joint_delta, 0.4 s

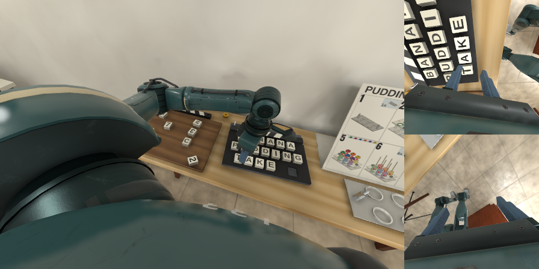R joints 89 78 -66 132 -74 106 -124, 307 -300 246, 0 1 -100, 0 -100 -1, 110. L joints 61 42 -68 113 70 -101 -16, 407 169 79, 0 2 -100, -99 -16 0, 42. Torso joints 432. Base. Head 45 47. Camera 86 56 509, 48 48 -74, 70 -71 0

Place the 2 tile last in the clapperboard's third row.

L446721514662532569238500 B500500500
